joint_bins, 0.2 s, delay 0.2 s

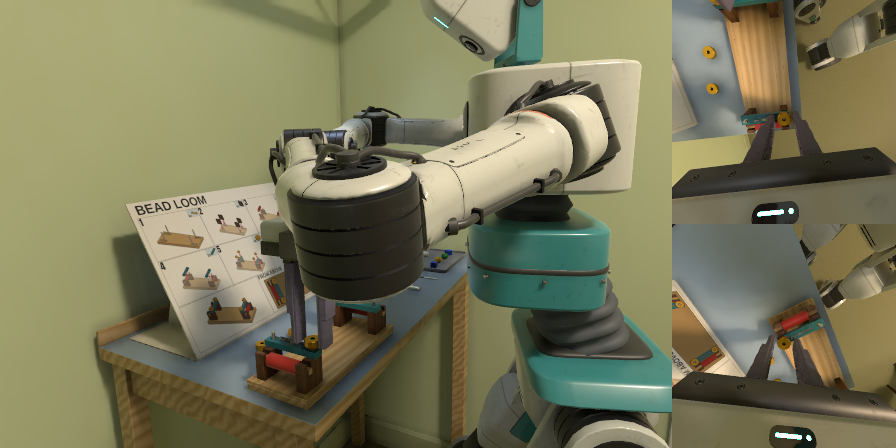R joints 96 11 -98 103 -86 82 -127, 371 17 92, 0 0 -100, -62 79 1, 34. L joints 69 56 -69 127 83 -99 143, 357 222 89, 0 0 -100, -97 25 0, 33. Torso joints 336. Base. Camera 165 774 358, 26 -95 -18, -97 -26 -4

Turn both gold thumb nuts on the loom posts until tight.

128 128 128 128 128 128 126 67 128 128 128 128 128 128 128 67 128 128 128 128
